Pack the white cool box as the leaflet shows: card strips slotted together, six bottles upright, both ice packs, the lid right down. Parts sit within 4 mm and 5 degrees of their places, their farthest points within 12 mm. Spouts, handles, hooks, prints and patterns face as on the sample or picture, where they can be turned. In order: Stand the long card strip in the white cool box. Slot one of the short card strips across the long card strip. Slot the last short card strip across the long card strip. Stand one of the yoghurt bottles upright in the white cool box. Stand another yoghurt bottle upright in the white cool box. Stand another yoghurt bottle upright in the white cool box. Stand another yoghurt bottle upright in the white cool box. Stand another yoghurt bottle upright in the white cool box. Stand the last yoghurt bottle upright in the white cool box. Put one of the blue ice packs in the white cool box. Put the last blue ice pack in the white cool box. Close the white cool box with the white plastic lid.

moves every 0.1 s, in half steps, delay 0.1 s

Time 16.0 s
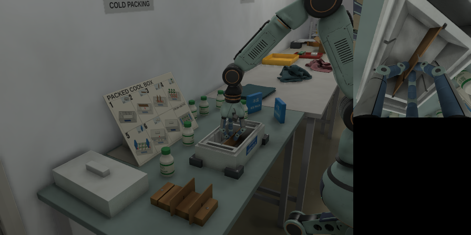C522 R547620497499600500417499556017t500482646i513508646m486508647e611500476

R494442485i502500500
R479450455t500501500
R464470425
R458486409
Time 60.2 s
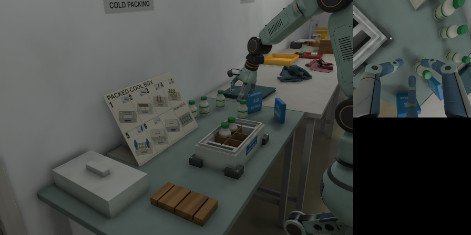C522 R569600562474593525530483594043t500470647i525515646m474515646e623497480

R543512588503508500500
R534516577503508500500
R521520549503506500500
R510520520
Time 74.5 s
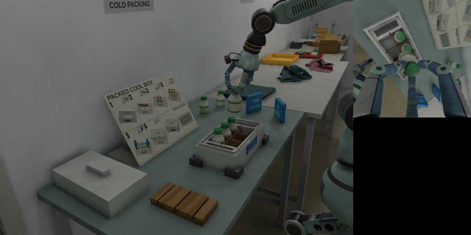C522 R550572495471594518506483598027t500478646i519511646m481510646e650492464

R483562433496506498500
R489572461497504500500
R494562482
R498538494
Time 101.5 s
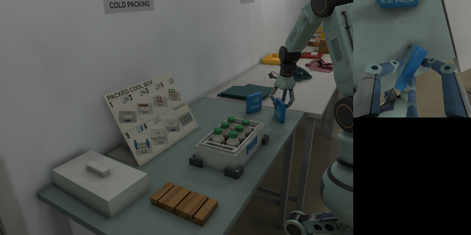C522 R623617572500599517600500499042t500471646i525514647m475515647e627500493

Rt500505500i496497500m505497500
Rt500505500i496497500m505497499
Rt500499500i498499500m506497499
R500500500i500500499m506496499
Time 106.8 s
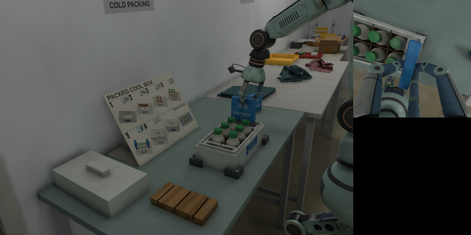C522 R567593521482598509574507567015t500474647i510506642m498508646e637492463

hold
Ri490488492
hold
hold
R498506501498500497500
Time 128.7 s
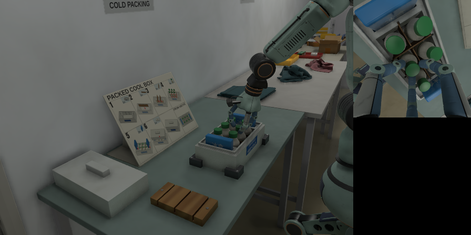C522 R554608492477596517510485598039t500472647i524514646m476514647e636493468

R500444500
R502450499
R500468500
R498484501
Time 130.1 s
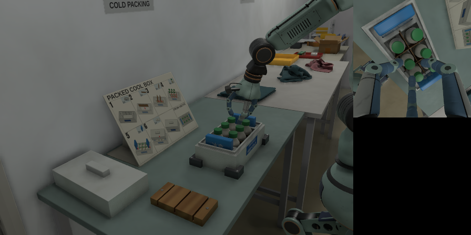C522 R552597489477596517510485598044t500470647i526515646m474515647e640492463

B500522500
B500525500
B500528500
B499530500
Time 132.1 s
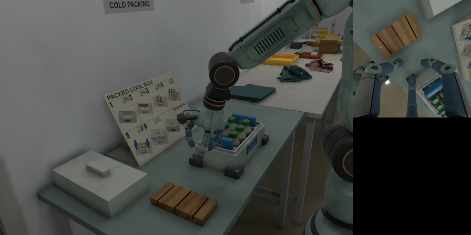C522 R511597429477596517510485598044t500470647i526515646m474515647e599492403

B500527501
B500524501
B500522500
B499519499
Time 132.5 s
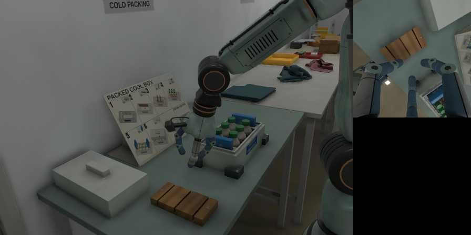C522 R504597419477596517510485598044t500470647i526515646m474515647e593492393

B499516500
B500513500
B500510500
B500507500
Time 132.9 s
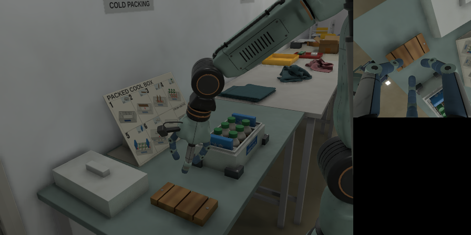C522 R500597413477596517510485598044t500470647i526515646m474515647e589492387

hold
hold
hold
R491502504500504500500i501500500
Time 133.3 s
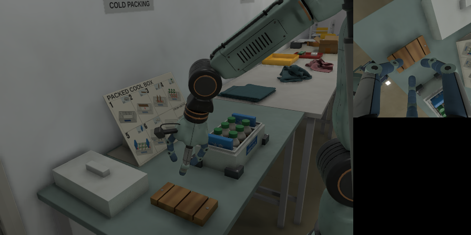C522 R499597411477596517510485598044t500470647i526515646m474515647e588492386

R477502509497510500500
R460506520496518498500
R443508530493526498500
R429508535490530497500
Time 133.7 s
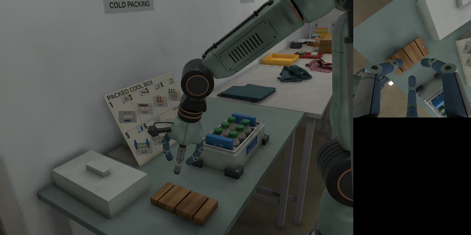C522 R495597414479596517517487598044t500470647i526515646m474515647e582493387

R423510537490534497500
R419510538492536496500
R420510539493534498500
R421510538492534499500
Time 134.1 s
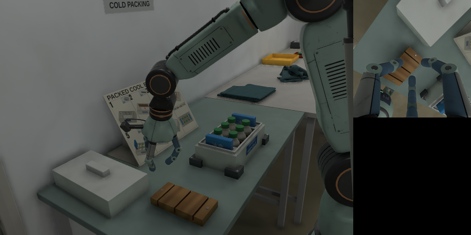C522 R476600422487598514543493590044t500470647i526515646m474515647e557499394

R420510539492536499500
R421510538492536496500
R421512538492534496500
R421512538492534499500
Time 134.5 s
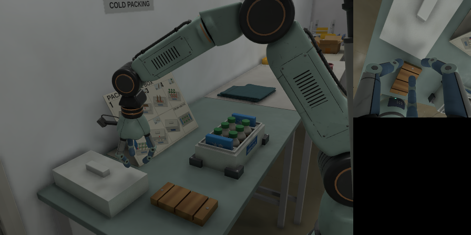C522 R459602431494599510566497575044t500470647i526515646m474515647e539511400

R423512537492534499500
R426514538492534499500
R426518538492536499500
R434520532493534498500
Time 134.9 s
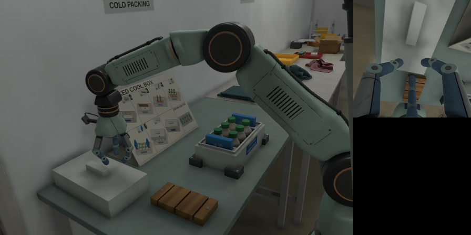C522 R445605437498600505581499559044t500470647i526515646m474515647e526523405

R446522525494528499500
R467522517496520501500
R486518508497510500500
R497508502500504500500
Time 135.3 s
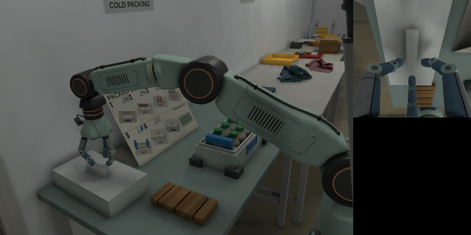C522 R433610442500600499592500540044t500470647i526515646m474515647e514542411

hold
hold
hold
R498508501
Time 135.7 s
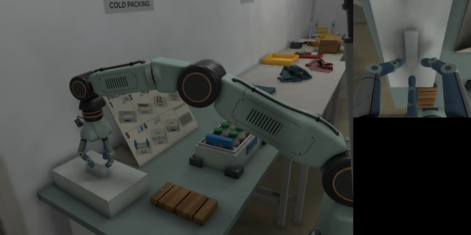C522 R433611443500600500592500539044t500470647i526515646m474515647e514542411

R497518500
R497530500
R499538498
R500534500
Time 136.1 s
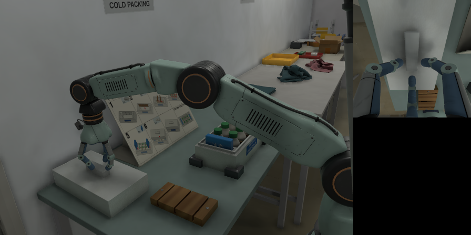C522 R433615443500600500592500539044t500470647i526515646m474515647e513543411

R500524500
R500512500
hold
hold
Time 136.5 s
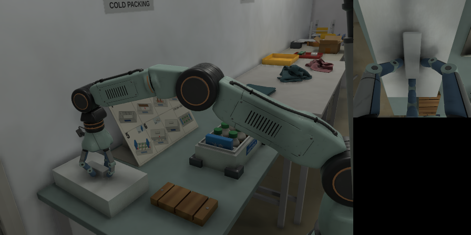C522 R433620442500600500592500539044t500470647i526515646m474515647e513544411

hold
Rt500505500i496498500m504498500
hold
Rt500505500i496498500m504498500
Rt500505500i496498500m504498500
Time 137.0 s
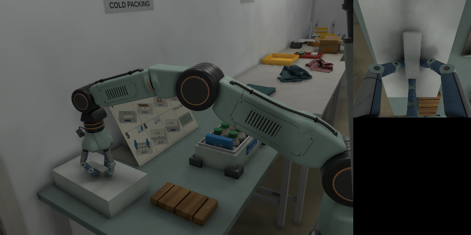C522 R433620442500600500592500539037t500474647i523513646m477513647e513544411

Rt500505500i496498500m504497500
Rt500501500i500499500m501499500
Rt500508496i490494495m510494495
Rt500516492i480488489m520488489
R500498500t500522489i474485484m526485484
R500486500
R500470500501496502500t500520490
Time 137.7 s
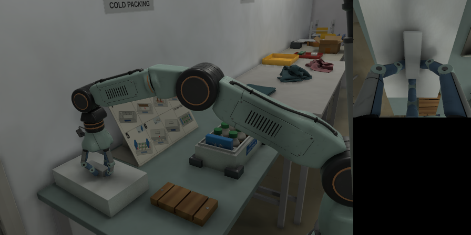C522 R433620442500600500592500539029t500478646i520512645m481511646e513544411

R504444502501486502500
R511420504500478500500
R520406510498470501500
R532404516498464501500
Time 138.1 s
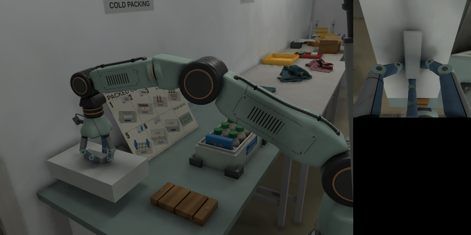C522 R434606443499600500587501550029t500478646i520512645m481511645e515540410

R549416523500462500500
R561430529500462500500
R577446537500462500500
R588462542500464500500
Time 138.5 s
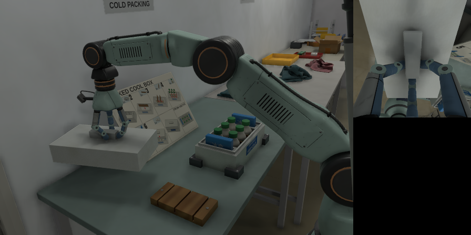C522 R445588449498600499569502573029t500478646i520512645m481511645e524528411

R596476546500466500500
R597490547500468497500
R597498547500470497500
R600500548500470500500
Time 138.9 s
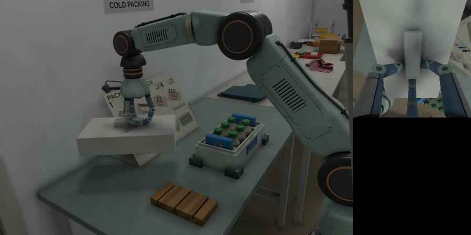C522 R469584461498600499546502589029t500478646i520512645m481511645e541513412

R601498549500468500500
R598498549500470500500
R598500549500470500500
R597500547502470499500i476484485m524486486
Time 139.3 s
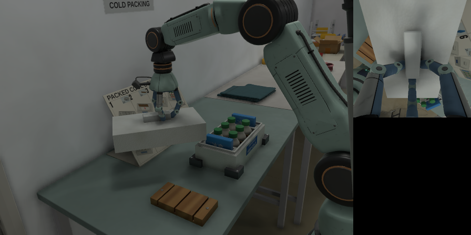C522 R490584472497600498524502597029t500478646i520512645m481511645e553506411

R599500546500470497500
R597498547499470498500
R598500549500470500500
R600500551502468499500
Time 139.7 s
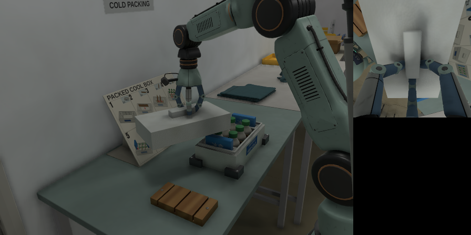C522 R509584481498600498505502600029t500478646i520512645m481511645e558504412

R600500548502468499500
R600500548500470500500
R596500546500470500500
R598502549500468497500
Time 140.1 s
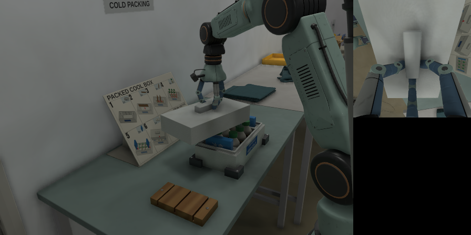C522 R531584492497600498482502598029t500478646i520512645m481511645e564503414

R592506547500470497500
R580510541500474500500
R557512527500480500500
R532510516502486499500
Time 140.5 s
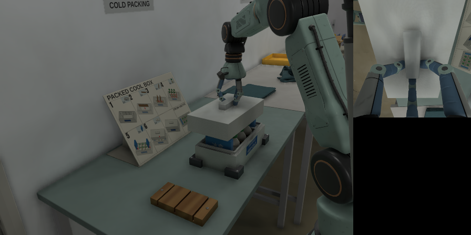C522 R550586502497600497462502592029t500478646i520512645m481511645e568504419

R512506506
hold
hold
hold
hold
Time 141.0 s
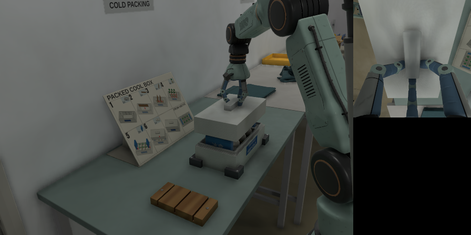C522 R552587503498600498458501591029t500478646i520512645m481511645e569505420

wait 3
R500514500m522486486
R500528500
R500540500
R500546500
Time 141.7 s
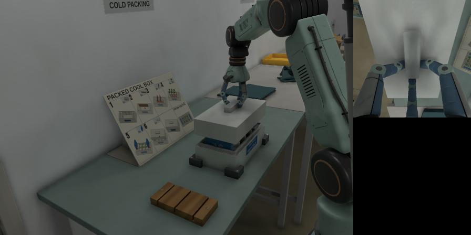C522 R552591503498600498458501591029t500478646i520512645m481511645e569505422

R500538500
R500528500
R502522499
R500522500
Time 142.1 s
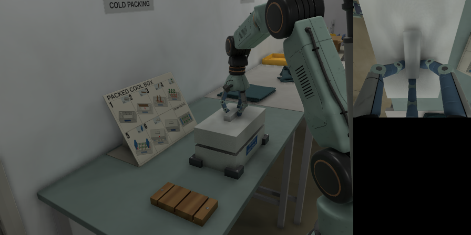C522 R552599503498600498458501591028t500478646i520512645m481511645e568506423

R500522500
R500526500
hold
Ri475486485m523486486
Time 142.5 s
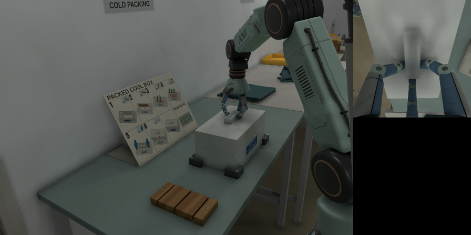C522 R553601503498600498458501591028t500479645i520512645m481511645e568507424

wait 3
R500508500t500515493i481489490m518489490
R500504500t500505498i493496497m506496497
R500502500t500499500i501500500m499500500
R500496500t500497500i502501500m498501500
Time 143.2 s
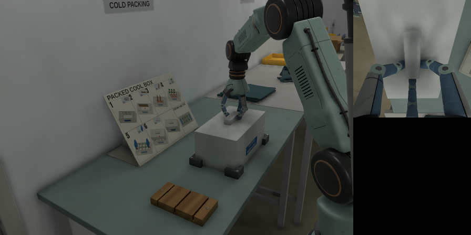C522 R552601503498600498458501591031t500477646i521513646m480512645e568507424

R500488500t500495500i504502500m496502500
R500478500t500483500i514508500m485508501
R500460500503500500500i513507501
R500444497508500501500i509505501
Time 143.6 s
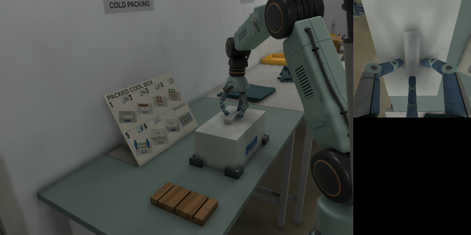C522 R552598503498600498458501591052t500466646i530517646m472517646e568506423

R503430488515500504500t500497500
R509422476519500506500
R513428463519500506500t500500501
R513446458516500505500
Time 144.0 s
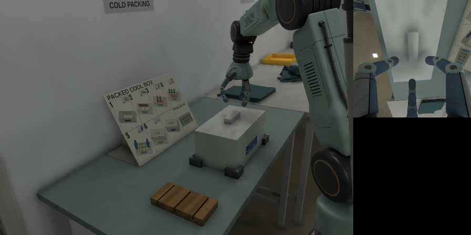C522 R554582500495599510458489590065t500460646i535520647m465521646e571500412

R511466467511500504500
R507482480507500502500
R503494490
hold
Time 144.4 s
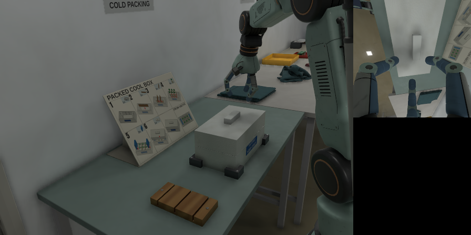C522 R556575494492598518458480589065t500459647i535520647m465521646e573496398

hold
hold
hold
hold
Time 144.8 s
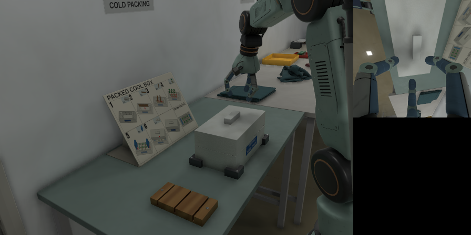C522 R556575494492598518458480589065t500459647i535520647m465521646e573495398

hold
hold
hold
hold
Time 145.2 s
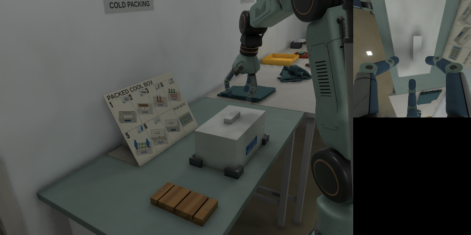C522 R556575494492598518458480589065t500459647i535520647m465521646e573496398

done
